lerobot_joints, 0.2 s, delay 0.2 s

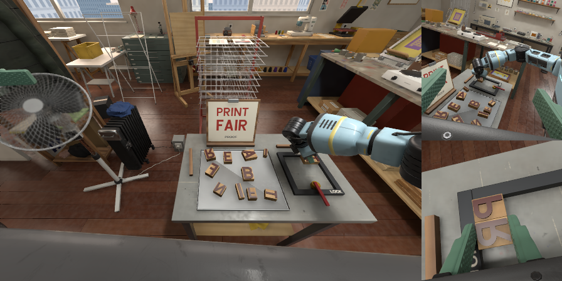R joints 99 36 -114 72 -116 88 130, 554 -422 33, 3 -63 -78, -100 -6 1, 41. L joints 37 46 41 132 -53 83 -7, 275 291 456, 36 -93 -7, -93 -36 -1, 110. Torso joints 496. Base. Camera 123 5 543, 71 4 -71, 6 -100 0
{"right_j1.pos": 98.9, "right_j2.pos": 36.4, "right_j3.pos": -114.0, "right_j4.pos": 72.3, "right_j5.pos": -116.5, "right_j6.pos": 88.0, "right_j7.pos": 129.8, "right_grip.pos": 37, "left_j1.pos": 37.4, "left_j2.pos": 45.8, "left_j3.pos": 41.1, "left_j4.pos": 132.4, "left_j5.pos": -53.5, "left_j6.pos": 82.6, "left_j7.pos": -6.6, "left_grip.pos": 100, "t1.pos": 495.9, "forward.pos": 0.0, "left.pos": 0.0, "turn_left.pos": 0.0}

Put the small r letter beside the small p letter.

{"right_j1.pos": 98.9, "right_j2.pos": 36.4, "right_j3.pos": -114.0, "right_j4.pos": 72.4, "right_j5.pos": -116.5, "right_j6.pos": 88.0, "right_j7.pos": 129.9, "right_grip.pos": 51, "left_j1.pos": 37.4, "left_j2.pos": 45.8, "left_j3.pos": 41.1, "left_j4.pos": 132.4, "left_j5.pos": -53.4, "left_j6.pos": 82.6, "left_j7.pos": -6.6, "left_grip.pos": 100, "t1.pos": 495.8, "forward.pos": 0.0, "left.pos": -0.2, "turn_left.pos": 0.0}
